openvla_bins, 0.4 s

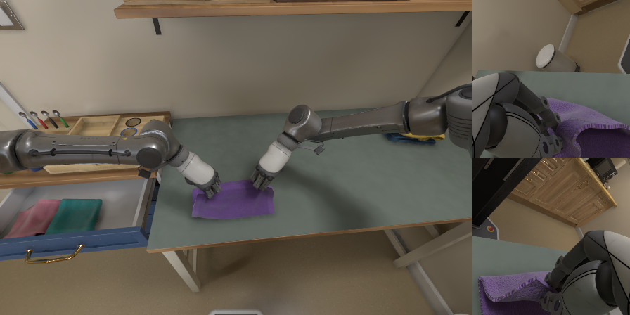R 87 87 647, -24 62 74, -62 49 -61, 0, tips 19 50 131, 23 61 136, 7 60 134, -11 55 131. L -94 104 633, 10 49 87, -88 -37 31, 0, tips 19 -49 132, 27 -64 137, 6 -62 136, -11 -55 131. Base. Head 0 46. Camera 1401, 0 -69 -72

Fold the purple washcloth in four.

125 124 150 110 122 130 0 128 128 128 128 128 128 128 128 128 128 128 128 126 127 148 116 123 118 1 128 128 128 128 128 128 128 128 128 128 128 128 128 128 128 128 128
